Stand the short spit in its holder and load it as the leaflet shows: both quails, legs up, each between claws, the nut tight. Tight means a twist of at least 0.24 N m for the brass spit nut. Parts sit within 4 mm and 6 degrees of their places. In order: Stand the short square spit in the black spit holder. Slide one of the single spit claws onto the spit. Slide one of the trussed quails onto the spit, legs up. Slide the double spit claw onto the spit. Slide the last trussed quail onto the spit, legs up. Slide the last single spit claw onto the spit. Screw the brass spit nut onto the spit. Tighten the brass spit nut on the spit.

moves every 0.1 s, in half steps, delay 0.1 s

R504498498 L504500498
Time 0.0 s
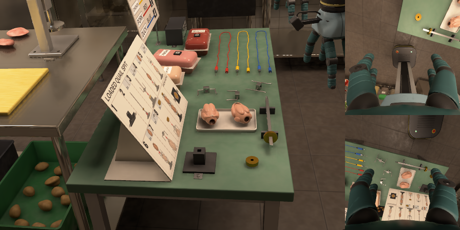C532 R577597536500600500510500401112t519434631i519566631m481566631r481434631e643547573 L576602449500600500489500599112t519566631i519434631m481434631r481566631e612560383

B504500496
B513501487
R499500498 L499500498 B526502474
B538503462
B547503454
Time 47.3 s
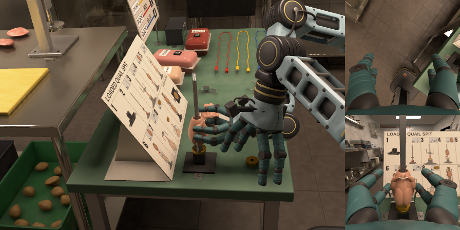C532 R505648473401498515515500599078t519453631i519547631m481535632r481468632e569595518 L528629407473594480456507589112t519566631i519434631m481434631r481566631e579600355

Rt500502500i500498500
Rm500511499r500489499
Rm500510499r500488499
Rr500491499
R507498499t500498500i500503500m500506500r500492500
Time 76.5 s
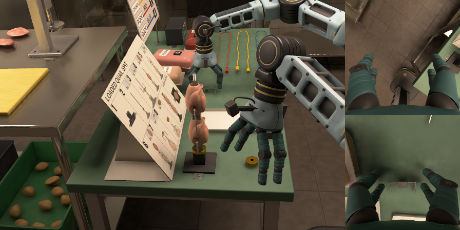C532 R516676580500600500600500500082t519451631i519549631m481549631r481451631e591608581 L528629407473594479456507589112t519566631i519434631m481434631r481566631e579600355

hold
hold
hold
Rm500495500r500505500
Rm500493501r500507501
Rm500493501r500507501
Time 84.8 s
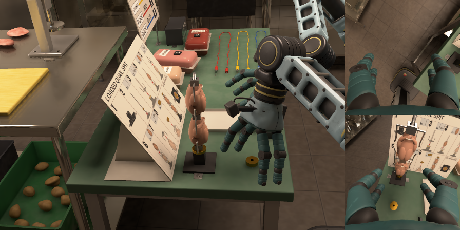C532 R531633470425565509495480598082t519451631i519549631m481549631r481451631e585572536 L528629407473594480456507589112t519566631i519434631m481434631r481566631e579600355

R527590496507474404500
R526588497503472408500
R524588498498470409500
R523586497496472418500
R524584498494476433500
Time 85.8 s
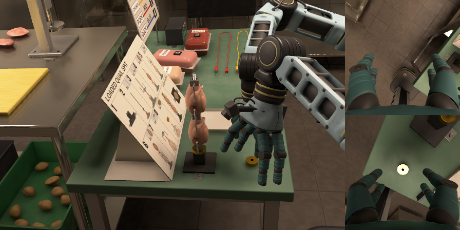C532 R540662468500600499457501590082t519451631i519549631m481549631r481451631e569597539 L528629407473594480456507589112t519566631i519434631m481434631r481566631e579600355

hold
R501518502t500506500i500495500m500494500r500506500
R501536502t500512500i500489500m500488500r500512500
R504552502t500512500i500489500m500488500r500512500
R504558502t500512500i500489500m500488500r500512500
R504556502t500510500i500488500m500488500r500512500e492518493
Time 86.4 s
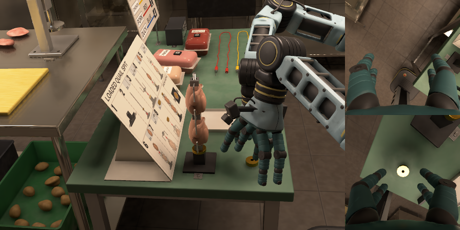C532 R540666468500600500457500590064t519461631i519541631m481540631r481460631e568599538 L528629407473594480456507589112t519566631i519434631m481434631r481566631e579600355

R503552500t500505500i500489500m500495500r500505500
R501542502t500504500i500495500m500495500r500505500
R501532502
R503518503t500507498i500493498m500490498r500510498
Rt500503499i500495499m500496499r500504499
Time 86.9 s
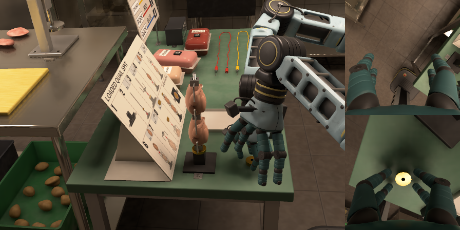C532 R540677468500600500457500590043t519471631i519530631m481530631r481470631e567602538 L528629407473594480456507589112t519566631i519434631m481434631r481566631e579600355

Rt500499500i500499500m500500501r500500501
R501500502m500503501r500497501
hold
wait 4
R502498499
hold
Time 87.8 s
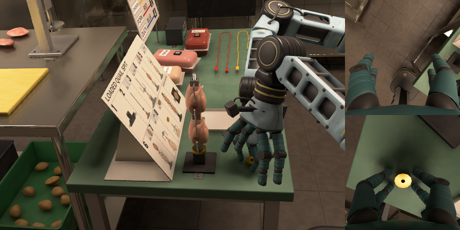C532 R540678469500600500457500590040t519472631i519528631m481528631r481472631e567603538 L528629407473594480456507589112t519566631i519434631m481434631r481566631e579600355

hold
hold
hold
Rt500512500i500488500m500488500r500512500
hold
Rt500512500i500488500m500487500r500513500
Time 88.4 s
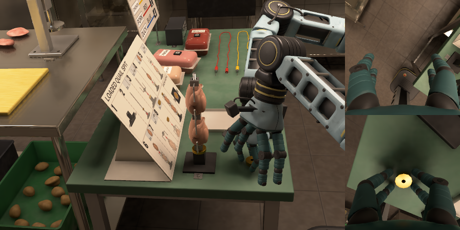C532 R540678468500600500457500590024t519480631i519520631m481521631r481479631e567603537 L528629407473594480456507589112t519566631i519434631m481434631r481566631e579600355

Rt500502500i500496499m500495499r500505499
Rt500505498i500491497m500491497r500509497
Rt500508497i500486494m500486494r500514494
Rt500507497i500488495m500488495r500512495
Rt500505498i500491496m500491496
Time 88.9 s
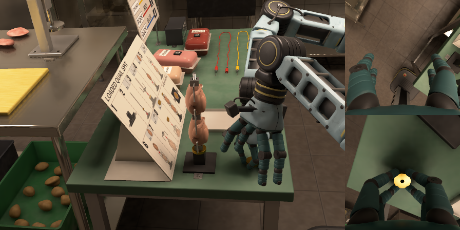C532 R540678468500600500457500590011t519486630i519513630m481513630r481486630e567603537 L528629407473594480456507589112t519566631i519434631m481434631r481566631e579600355

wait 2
R501496502 L501496502
R501490502e500492497 L501490502e498492501
R501480502e500482497 L504480502e498482501
R503468503e499470498 L504468502e500470500
R504458502e499460498 L504458502e500458500
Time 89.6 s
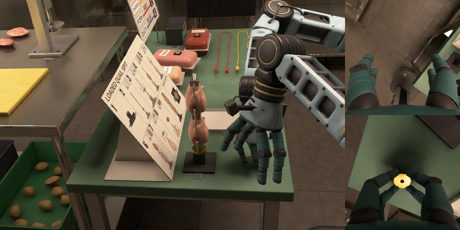C532 R540676468500600500457500590010t519487630i519513630m481513630r481486630e567600537 L528627407473594480456507589112t519566631i519434631m481434631r481566631e579597355

R504446502i500491496m500491496r500511495e500450500 L501446502e498450501
R501436502t500506497i500489495m500489495r500513494e500444500 L501436502e497444503
R501432502t500507497i500487494m500487494r500515493e500442500 L501432502e497442503
R501434502t500508497i500486494m500486494r500515493e500442500 L504434502e498440501
R503440500e499444498 L504440502e498442501
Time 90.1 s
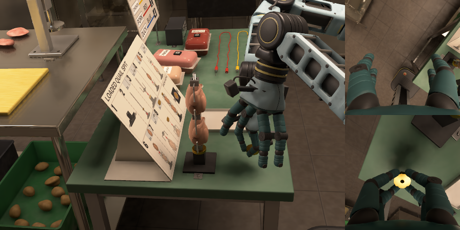C532 R540665468500600499457500590009t519487629i519513629m481512630r481487630e567589538 L528615407473594480456507589112t519566631i519434631m481434631r481566631e579586356

R503442500t499507497e499444498 L504442502e500442500
R503442500e499444498 L501444502e498442501
R503438503e499442498 L501440502e498440501
R503438503e500440500 L501438502e498440501
R503438503e499440498 L504436502e498440501
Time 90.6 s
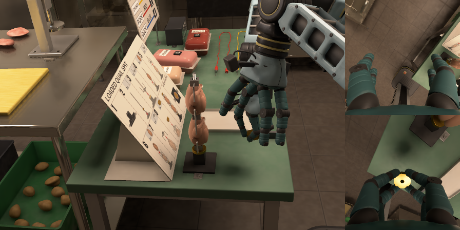C532 R540654468500600500457500590009t519487629i519513629m481512630r481487630e567580537 L528605407473594480456507589112t519566631i519434631m481434631r481566631e579577356

R501438502e500442497 L504438502e498440501
R501442502e500444497 L504442502e498442501
R503444500e499448498 L501446502e498446501
R503446500e499448498 L501446502e498446501
R504444502e499448498 L501444502e498446501
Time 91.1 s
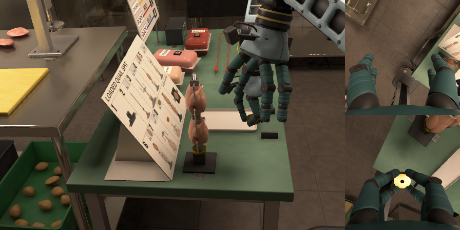C532 R540641468500600500457500590009t519487629i519513629m481512630r481487630e567565537 L528592407473594480456507589112t519566631i519434631m481434631r481566631e579562356

R503446503e499448498 L504446502e498446501
R503446503e499448498 L504446502e498446501
R501442502e499446498 L504444502e498444501
R501440502e499444498 L503442503e498442501
R503438500e500442497 L503438503e498442501
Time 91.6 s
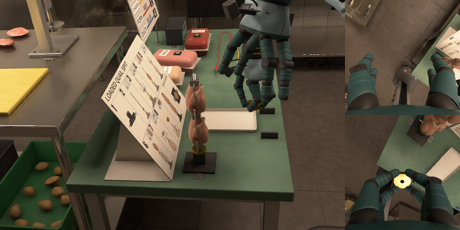C532 R540631468500600500457500590009t519487629i519513629m481512630r481487630e567556538 L528582407473594480456507589112t519566631i519434631m481434631r481566631e579553355

R504444502e499446498 L503442503e498444501
R504444502e499446498 L503442500e498446501
R503446503e499448498 L503446500e500446500
R501450502e499450498 L503450500e500448500
R501458502e497454497 L504458502e499452498
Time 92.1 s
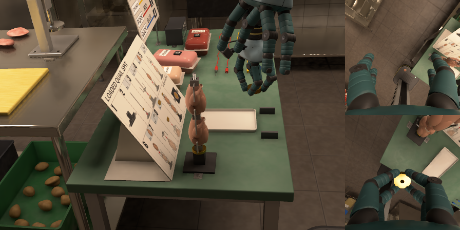C532 R540618468500600500457500590009t519487629i519513629m481512630r481487630e567543538 L528569407473594480456507589112t519566631i519434631m481434631r481566631e579540355

R503468500e497466497 L503468503e499462498
R504480502e497478497 L503480503
hold
hold
hold
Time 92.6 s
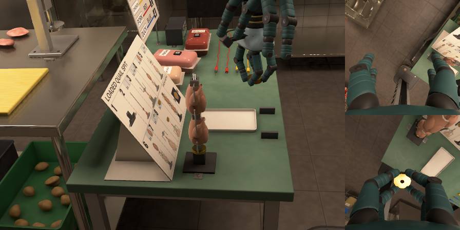C532 R540613468500600500457500590009t519487629i519513629m481512630r481487630e567538537 L528564407473594480456507589112t519566631i519434631m481434631r481566631e579535355

R481478505500490500500
R459458507500478500500
R441440509500452500500
R434436510500430500500
R434438510501410502500
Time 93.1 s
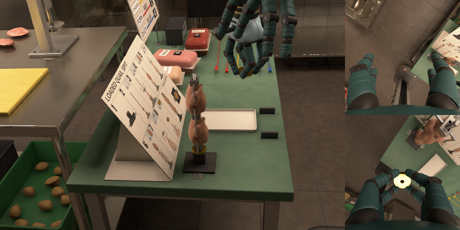C532 R533607469500600500443501582009t519487629i519512629m481512630r481487630e567538537 L528564407473594480456507589112t519566631i519434631m481434631r481566631e579535355

R436444510501400502500
R441454509501394502500
R444462510501392502500 L504498502
R446474510500392500500
R448480511498396501500
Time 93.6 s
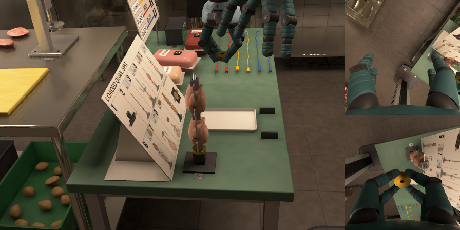C532 R520597471500600501403500525009t519487629i519512629m481512630r481487630e566539532 L528564407473594480456507589112t519566631i519434631m481434631r481566631e579535355

R448490511498402501500
R446496510500412503500
R442504511501436502500
R442508511501460502500
R458508508
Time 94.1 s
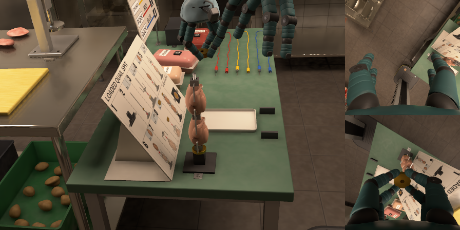C532 R506596473501600500407501462009t519487629i519512629m481512630r481487630e565544522 L528564407473594479456507589112t519566631i519434631m481434631r481566631e579535355

hold
R495500504500498503500
hold
Rt500506498r501516493
hold
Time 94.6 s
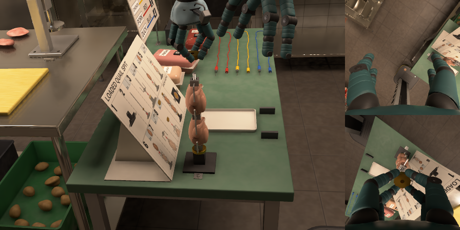C532 R503597473500600500409500459009t519487629i519512629m481512630r481487630e565545519 L528564407473594480456507589112t519566631i519434631m481434631r481566631e579535355

hold
hold
hold
R505498503
R507498505
hold
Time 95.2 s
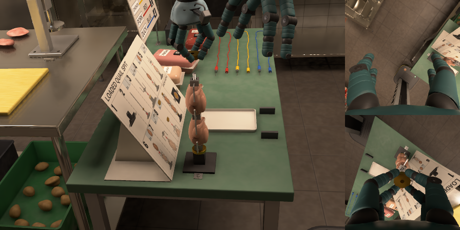C532 R503597473500600500409500460009t519487629i519512629m481512630r481487630e565545520 L528564407473594480456507589112t519566631i519434631m481434631r481566631e579535355

hold
R504498502
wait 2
R504500502
R504504502
R504508502
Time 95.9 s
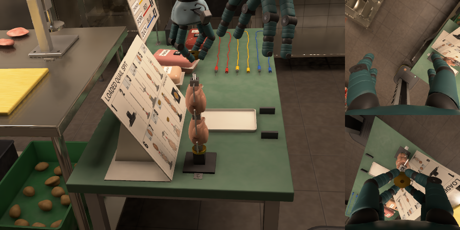C532 R504597473500600500409500460009t519487629i519512629m481512630r481487630e565545520 L528564407473594480456507589112t519566631i519434631m481434631r481566631e579535355

R504512502
R504512502
R504512502
R504510502
R504512502
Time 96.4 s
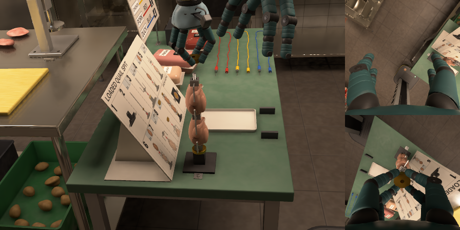C532 R504599473500600500409500460009t519487629i519512629m481512630r481487630e564546520 L528564407473594480456507589112t519566631i519434631m481434631r481566631e579535355

R504512502
R504512502
R504512502
R504512502
R504512502t499506498i501486494m501487494r501516492
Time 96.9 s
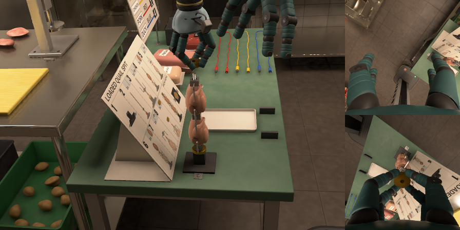C532 R504602473500600500409500460009t519487629i519512629m481512630r481487630e564548521 L528564407473594480456507589112t519566631i519434631m481434631r481566631e579535355

R504512502
R504510502
R504510502
R505512503
R505512503
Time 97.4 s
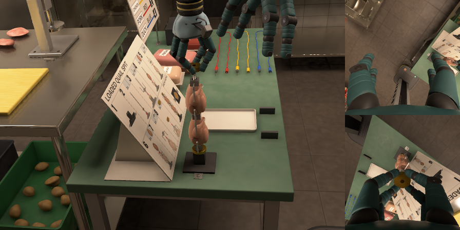C532 R504605473500600500409500460009t519487629i519512629m481512630r481487630e564549521 L528564407473594480456507589112t519566631i519434631m481434631r481566631e579535355

R503512503
R503512503
R504512502
R504512502
R504510502
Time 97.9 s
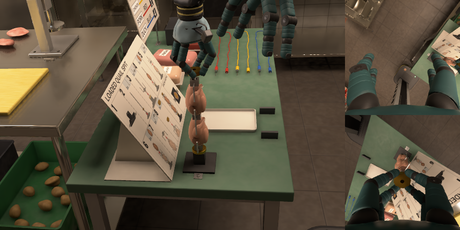C532 R504608473500600500409500460009t519487629i519512629m481512630r481487630e564550521 L528564407473594480456507589112t519566631i519434631m481434631r481566631e579535355

hold
hold
hold
R503500503500546500500i501487494m501488494r501515493
R503500503500594500500i501488495m501488495r501514494
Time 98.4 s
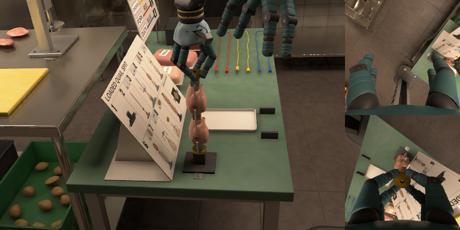C532 R504609473500600500409500460009t519487629i519512629m481512630r481487630e564551521 L528564407473594480456507589112t519566631i519434631m481434631r481566631e579535355

R503500503500632500500
R504500502498646501500t499505498i501489495m501489495r501513494
R504500502498648501500e500490497
R504500502500648500500
R503500503500648500500i501489495m501489495r501513494
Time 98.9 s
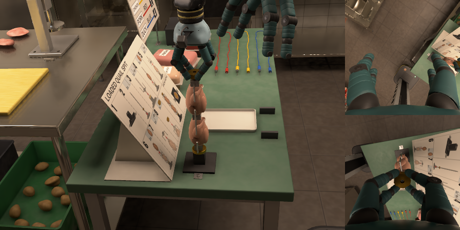C532 R504609473500600500413500549010t518486629i519512629m481513629r481487630e564549521 L528564407473594480456507589112t519566631i519434631m481434631r481566631e579535355

R504498502500650500500i501490495m501489495r501512494
R503498503500650500500i501490496m501489496r501512495
R503500503500650500500i501490496m501489496r501512495
R504500502500648500500
R504500502500648500500
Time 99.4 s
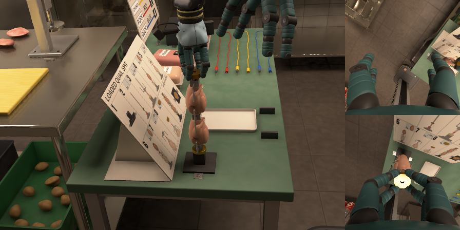C532 R504609473500600500489500599010t518486629i519512629m481513630r481487630e564548521 L528564407473594480456507589112t519566631i519434631m481434631r481566631e579535355

R504500502500648500500
R504500502500650500500
R504500502500650500500
R504500502500648500500
R504500502500648500500
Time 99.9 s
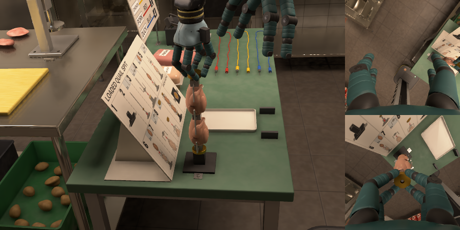C532 R504609473500600500587500549010t518487629i519512629m481513630r481487630e564547520 L528564407473594480456507589112t519566631i519434631m481434631r481566631e579535355

R504500502500648500500
R504500502500650500500e504488489
R503500503500650500500
R501500502500650500500
R504500502500648500500
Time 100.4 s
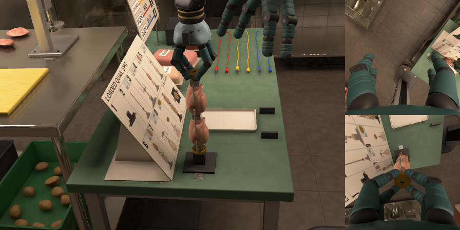C532 R504609473500600500585501448010t518487629i519512629m481513630r481487630e565545519 L528564407473594480456507589112t519566631i519434631m481434631r481566631e579535355

R504500502500648500500
R503500503498648501500
R503500503498648501500
R503500503498644501500
R504500502500620500500
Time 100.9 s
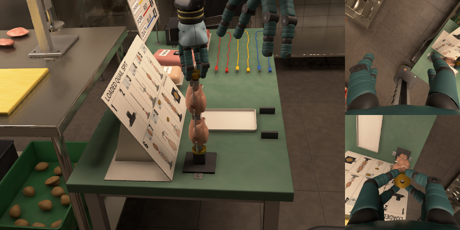C532 R504609473500600500507500400010t518487629i519512629m481513630r481487630e565543518 L528564407473594480456507589112t519566631i519434631m481434631r481566631e579535355

R504500502500590500500
R503500500500568500500
R504500502498558501500
R506502501500554500500e506486482
R504500502500544500500e512476470
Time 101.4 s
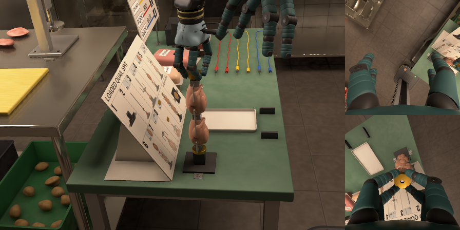C532 R504609473500600500440500420010t518487629i519512629m481513630r481487630e566542517 L528564407473594480456507589112t519566631i519434631m481434631r481566631e579535355

R503500503500528500500
hold
hold
hold
hold
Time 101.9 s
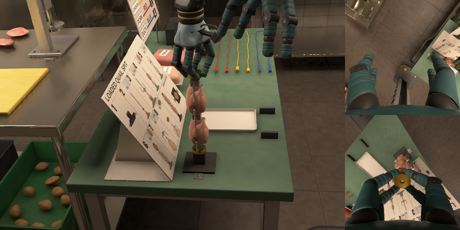C532 R504609473500600500428500431010t518487629i519512629m481513630r481487630e567539514 L528564407473594480456507589112t519566631i519434631m481434631r481566631e579535355

hold
R504498502
hold
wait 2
R504500502500494500500t500504499i500491497m500490496r500511496
R504500502500482500500t500502500i500496499m500496499r500504499
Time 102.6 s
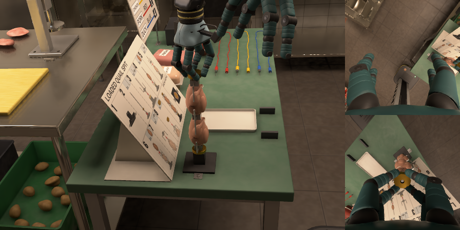C532 R504609473500600500428500430010t518487629i519512629m481513630r481487630e567538514 L528564407473594480456507589112t519566631i519434631m481434631r481566631e579535355

R504500502500442500500t500499500i500501500m500501500r500499500e491524515
R504500502500400500500t500497500i500503500m500503500r500498500
R503500503500368500500t500496500i500504500m500504500r500497500
R501500504500352500500
R503500503500348500500m500502500r500499499
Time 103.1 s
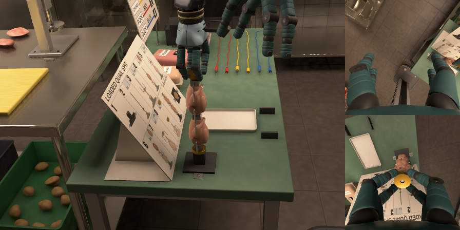C532 R504609473500600500487500401019t519483630i519517630m481516630r481483630e566542517 L528564407473594480456507589112t519566631i519434631m481434631r481566631e579535355

R504500502500348500500m500501500
R504500502500348500500t500499500i500501500m500503500r500498500
R504498502500348500500t500498501i500502501m500503501r500497501
R504498502500348500500
R504498502500348500500i500502501
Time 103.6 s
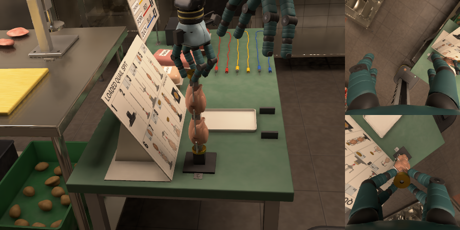C532 R504609473500600500575500433022t519481630i519518630m481519630r481481630e565544519 L528564407473594480456507589112t519566631i519434631m481434631r481566631e579535355

R503500500500348500500t500499500i500502500m500501500
R504500502500348500500t500499500i500502500m500501500r500499500
R504500502500348500500
R503498503500348500500t500499500m500501500r500499500
R503498503500348500500
